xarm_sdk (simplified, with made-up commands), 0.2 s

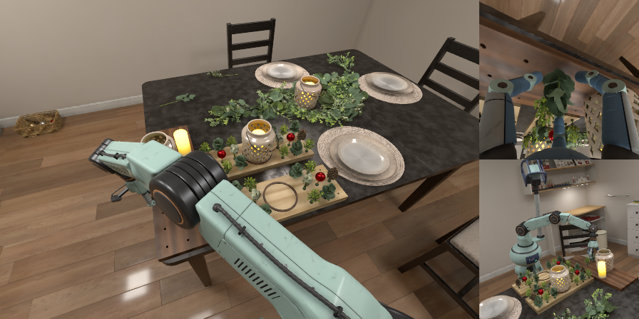R 560 334 66, 11 -24 -97, 99 -6 12, 59, tips 0 -38 146, 33 19 146, -33 19 146. Base. Head -18 48. Camera 49 186 736, 64 -21 -74, -31 -95 0
arm.set_servo_cartesian([560.0, 334.1, 65.7, 172.7, 13.2, 84.8])
arm.set_gripper_position(355)
arm.move_thumb(0.0, -37.7, 146.3)
arm.move_index(32.5, 18.6, 146.5)
arm.move_middle(-32.8, 18.9, 146.4)
base.move(0.0, 0.0, 0.0)
head.move(-18.1, 48.1)

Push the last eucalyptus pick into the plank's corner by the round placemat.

arm.set_servo_cartesian([560.0, 334.2, 66.0, 172.7, 13.1, 84.8])
arm.set_gripper_position(309)
arm.move_thumb(0.0, -33.7, 146.3)
arm.move_index(28.5, 16.6, 146.5)
arm.move_middle(-28.8, 16.9, 146.4)
